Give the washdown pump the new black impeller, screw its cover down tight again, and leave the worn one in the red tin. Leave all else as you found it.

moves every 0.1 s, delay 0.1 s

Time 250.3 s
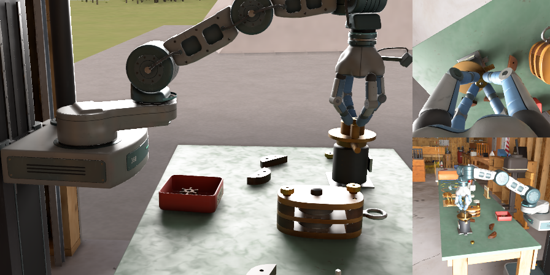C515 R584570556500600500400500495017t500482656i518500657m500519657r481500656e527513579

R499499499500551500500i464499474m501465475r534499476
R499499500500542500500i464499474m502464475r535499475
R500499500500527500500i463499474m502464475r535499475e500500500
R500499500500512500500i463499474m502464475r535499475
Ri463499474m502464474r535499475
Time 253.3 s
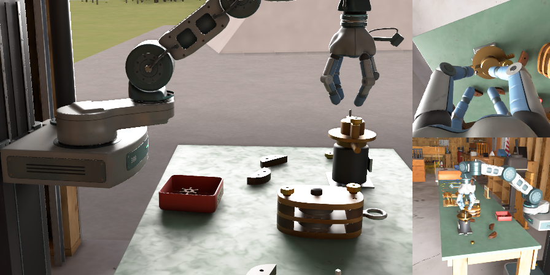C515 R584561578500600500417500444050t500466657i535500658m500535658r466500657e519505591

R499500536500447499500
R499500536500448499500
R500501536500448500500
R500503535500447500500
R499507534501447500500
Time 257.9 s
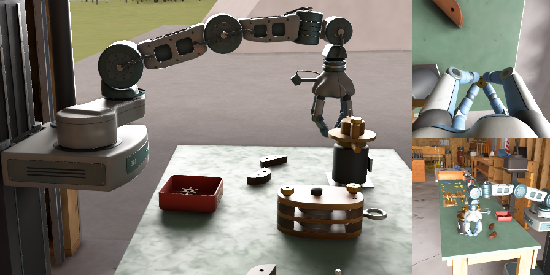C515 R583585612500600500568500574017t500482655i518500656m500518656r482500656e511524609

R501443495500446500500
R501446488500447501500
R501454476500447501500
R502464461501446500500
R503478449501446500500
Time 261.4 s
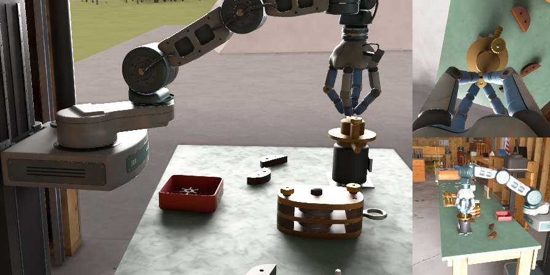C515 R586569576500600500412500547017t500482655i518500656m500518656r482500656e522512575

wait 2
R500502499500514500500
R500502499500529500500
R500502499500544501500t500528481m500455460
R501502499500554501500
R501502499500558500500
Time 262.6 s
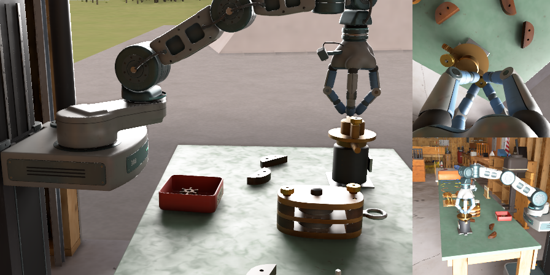C515 R586569576500600501546499589017t500482655i518500656m500518656r482500656e516512584

R500501499500551501500
R500501499499544500500
R501501499499542500500
R501501499500548500500
R500501499500554501500e508502513
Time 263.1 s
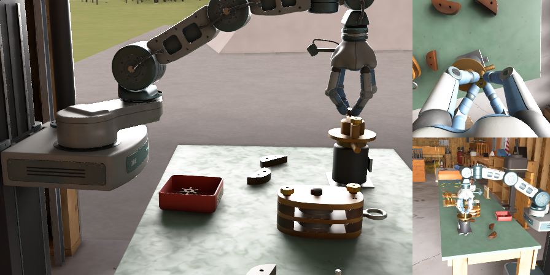C515 R586569576500600500598500521017t500482655i518500656m500518656r482500656e515513589

R500501499500558500500
R500501499499561500500
R500501499500560501500
R500501499500558500500
R500501500500558500500
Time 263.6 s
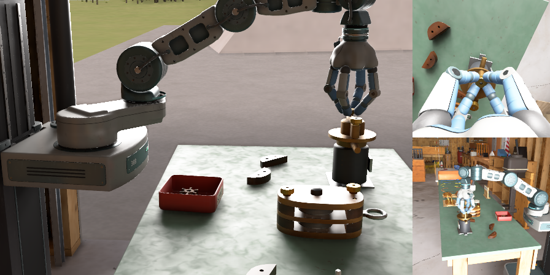C515 R586569576500600501566500425017t500482655i518500656m500518656r482500656e520513593

R500501500500559500500
R500501500500558501500
R500501500500558501500
R500501500500558500500
R500501500500558500500
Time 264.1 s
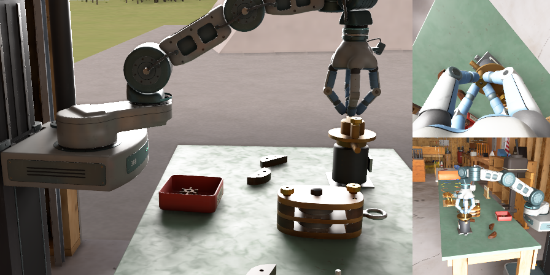C515 R586569576500600500464500407017t500482655i518500656m500518656r482500656e524513591

R500501500500558500500
R500501500500558500500
R500501500500559500500e502501499
R500501500500558500500e499501502
R500501500500558500500
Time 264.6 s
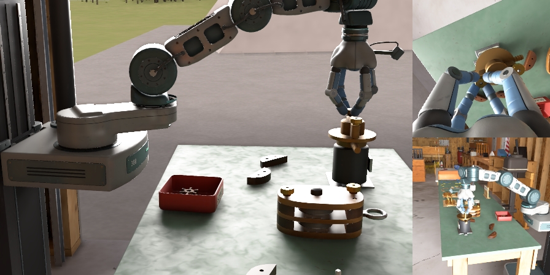C515 R586569576500600500401500488017t500482655i518500656m500518656r482500656e525513590

R501501500500554500500e501501500
R501501499500535500500
hold
hold
hold
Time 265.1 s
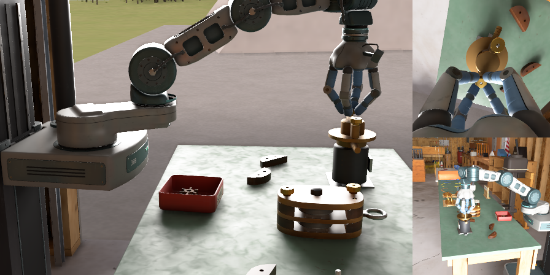C515 R586569576500600500413500549017t500482655i518500656m500518656r482500656e526513590

R500501499500498500500t500515492i474500483m500474483r527500483
R500501499500496500500t500501500i499500500m500501500r499500500
R501501499500492500500t500498500i502500500m500502500r498500500
R501501499500485500500t500496500i504500500m500504500r496500500
R500501499500468500500i504500499
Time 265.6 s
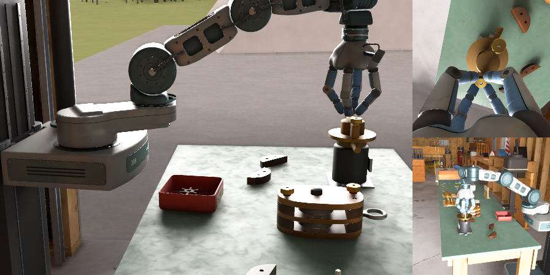C515 R586569576500600500409500542022t500479656i520500656m500521656r479500657e526513590

R500501500500450500500t500497500
R500500500500442500500t500499500
R500499500500441500500i502500501m500502500r498500500
R500499500500441499500t500498501i503500501m500503501r497500501
R500499501500441499500t500497501m500504501
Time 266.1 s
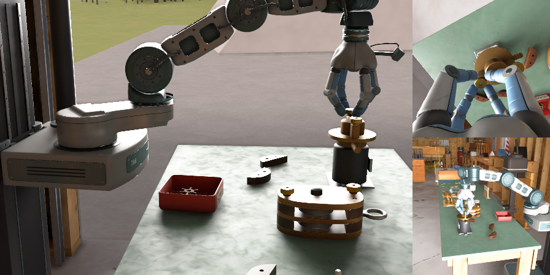C515 R586569576499600500412500452028t500476656i524500656m500524656r476500656e523513592

R500500501500441500500t500497501i503500501r497500501
R500500500500441500500t500498501m500503501
R500500500500441500500t500498501i502500501
R500499500500441500500
R500499500501442500500r499500500
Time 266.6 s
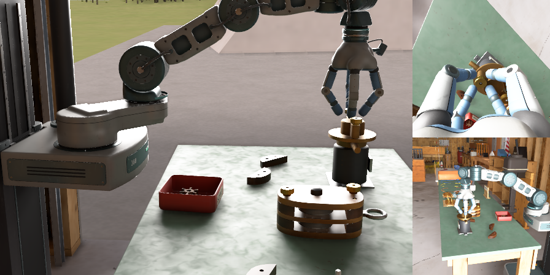C515 R586569576500600500503500400036t500473657i527500657m500527657r473500657e519512592

R500499499501442500500
R500500500500442500500
R500500500500443499500
R500499499501450500500
R500499499500457500500
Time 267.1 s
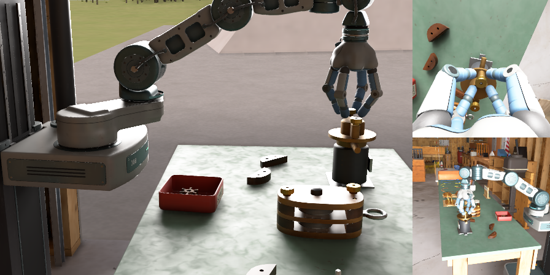C515 R586569576500600500589500454036t500472657i528500657m500528657r472500657e516513591

R501500499500461500500e498494492
R500500499500462500500
R500500499500462500500
R500501501500461500500e499499500
R500500501500455500500
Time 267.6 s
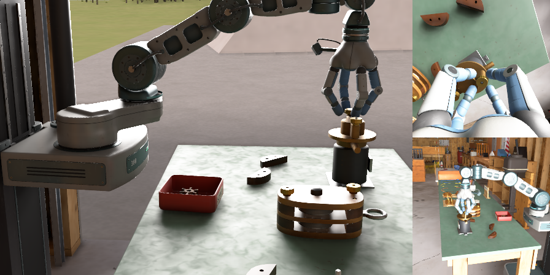C515 R586569576500600500597500526036t500472657i528500657m500528657r472500657e515513588

R500499500500447500500e500496498
R500500499500443500500e500495500
R500500500500442500500
R500500501500441500500
R500500499500441500500
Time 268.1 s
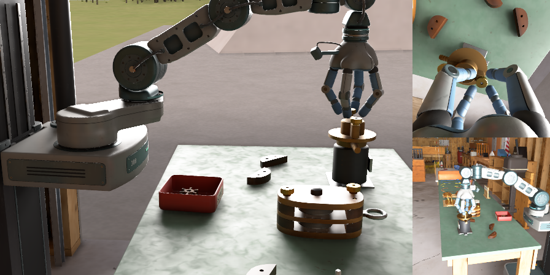C515 R586569576500600500530500595036t500472657i528500657m500528657r472500657e516513586

R500500499500441500500
R500500500500442500500
R500500500501442500500
R500500500501442500500
R499500500501442500500e506498489
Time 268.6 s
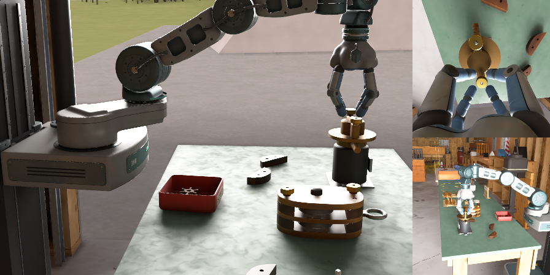C515 R586569576500600500429500571036t500472657i528500657m500528657r472500657e519513580

R499500500501441500500
R500500500500441500500
R500500498500445500500
R500500500501464500500
R499500500501486501500
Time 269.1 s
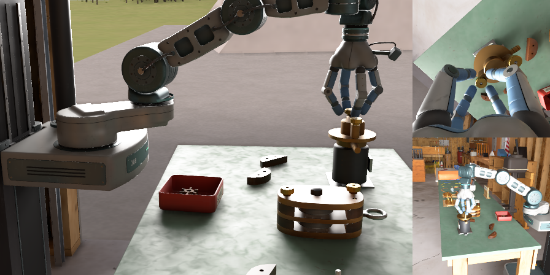C515 R586569576501600500403500475036t500472657i528500657m500528657r472500657e523513574

hold
hold
Rt500504500i496500500m500495500r504500500
Rt500506499i494500499m500494499r506500499
Rt500513494i480500491m500480491r520500491
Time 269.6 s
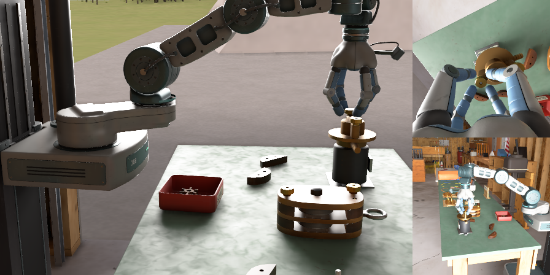C515 R586569576500600500405500470033t500474657i526500657m500526657r473500657e523512573

Rt500504500i496500500m500495500r504500500
Rt500499502i499500502m500503502r497500502
Rt500508497i487500494m500485493r515500493
Rt500522486i467500477m500465476r535500476
Rt500525483i463500471m500462471r539500471
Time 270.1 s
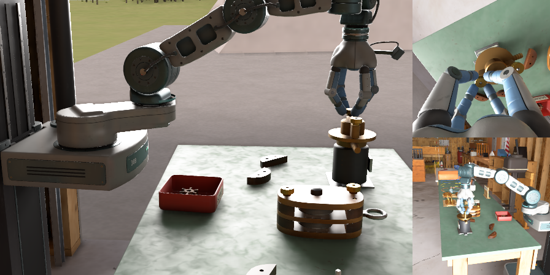C515 R586569576500600500405500470019t500480656i518500656m500519656r480500656e523512573

R500499500500502499500t500520487i468500477m500468477r533500477
R500499500500522499500i468500477m500467477r533500477
R500499500500545500500t500520488i468500476m500466476r534500476e491500511
R501499500500556500500t500524485i463500471m500462471r538500471
R501499500500559500500t500527482i460500466m500459466r542500466
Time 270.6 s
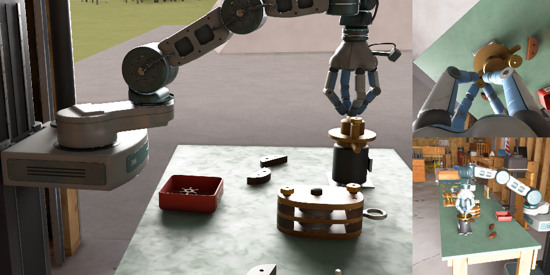C515 R586569576500600501401500512017t500481655i517500655m500518655r481500655e521512577

R501499500499559500500t500528481i458500464m500457463r544500463
R501499500499559500500
R501499500499559500500i458500463r543500463
R501499500500559499500
R501499500499559499500
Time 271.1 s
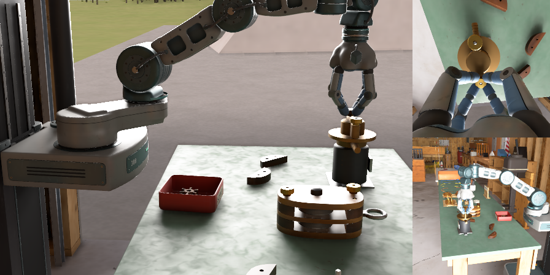C515 R585569576500600501465499594017t500482654i517500655m500518655r481500655e516512583

R501499499499559500500
R501499499500559500500e497496512
R501499499500559500500e498492509
R501499499499554500500
R501499498499548501500
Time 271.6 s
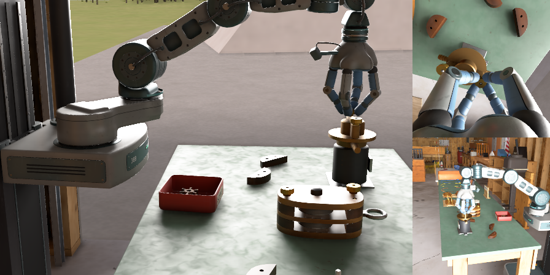C515 R586569576500600500567499575017t500482654i517500655m500518655r481500655e515510588

R501499498500548500500
R500499499500553500500
R500499499500557500500e502501502
R500499499500558500500
R500499498500559500500
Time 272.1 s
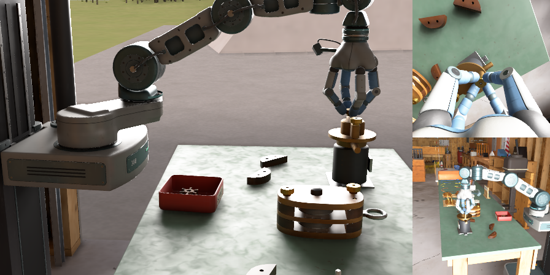C515 R586569576500600500599500487017t500482655i517500655m500518655r481500655e516514591

R500499498500559500500
R500499499500559500500
R500499499500559500500
R499499499500558500500
R499499500500558500500
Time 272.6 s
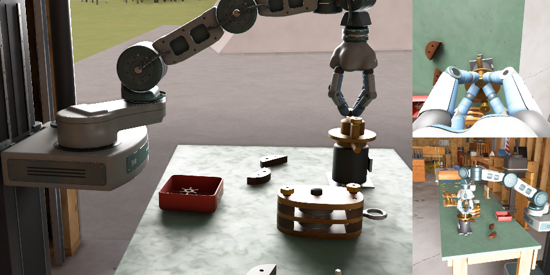C515 R586569576500600500534500406017t500482655i517500655m500517655r481500655e520513593

R500499500500559501500
R500499500500559501500
R500499500500558500500
R500499500500558499500
R500499500500559500500
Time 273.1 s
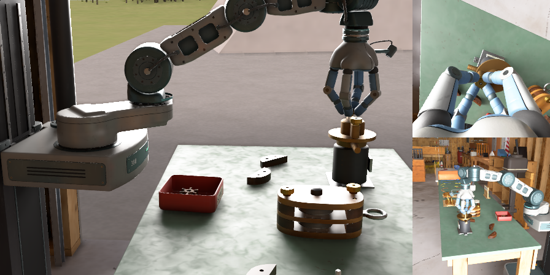C515 R586569576500600500432500426017t500482654i517500655m500518655r481500655e524513591

R500499501500559500500
R500499501500558500500t500527482
R500499501500558500500e500500500
R501499500501550500500
R501499500500528499500e498500502
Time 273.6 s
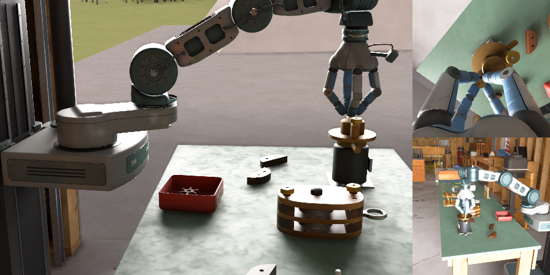C515 R586569576500600500403500525017t500482655i517500655m500518655r481500655e526513590

hold
hold
R501499500500499500500
hold
hold
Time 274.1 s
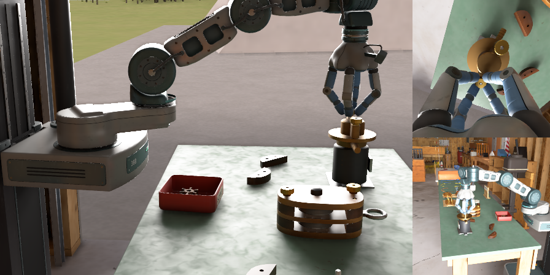C515 R586569576500600500408500540017t500482654i517500655m500518655r481500655e526513590

R501499500500498500500t500517490i471500480m500471480r529500480
R501499500500496500500t500503499i495500498m500495498r505500498
R501499500500492499500t500498500i502500500m500502500r498500500
R501499500500485499500t500496500i504500500m500503500r496500500
R501500500500467500500t500496500i504500500m500503500r496500500
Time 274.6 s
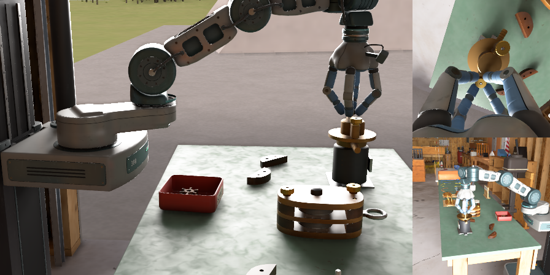C515 R586569576500600500406500533022t500480655i520500656m500520656r479500656e525513590

R500500500500450500500
R500500500500443500500t500499500m500501499r499500500
R500499500500442500500t500499500i503500500m500503500r499500500
R500500499500442499500t500497501i504500501m500504501r497500501
R500500500500442499500t500496502i505500501m500505501r496500501
